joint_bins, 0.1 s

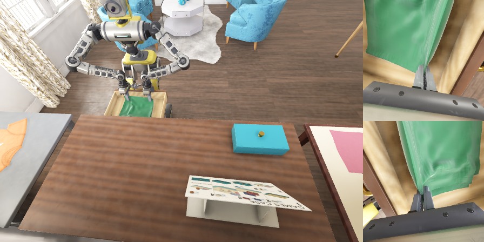R joints 80 16 -121 113 56 -67 20, 325 -37 727, 18 0 -98, 98 -2 18, 4. L joints 54 46 -93 122 43 -79 -8, 328 146 727, 18 0 -98, -98 1 -18, 4. Torso joints 372. Base. Camera 1187 513 1674, -57 -9 -82, -7 100 -6

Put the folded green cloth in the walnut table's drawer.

125 127 128 126 131 129 126 0 126 127 127 127 129 129 128 0 128 128 128 128
